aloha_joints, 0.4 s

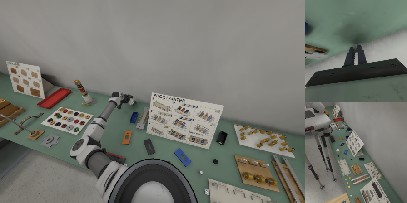R joints -66 66 86 78 98 55 29, 879 162 33, 50 -35 -79, 58 82 0, 11. Torso joints 676. Base. Head 0 46. Camera 251 0 689, 70 0 -72, 0 -100 0
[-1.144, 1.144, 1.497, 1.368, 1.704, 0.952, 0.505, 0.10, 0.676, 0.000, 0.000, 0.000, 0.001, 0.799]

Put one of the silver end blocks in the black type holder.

[-1.309, 1.134, 1.507, 1.431, 1.650, 1.002, 0.618, 0.00, 0.676, 0.000, 0.000, 0.000, 0.001, 0.799]
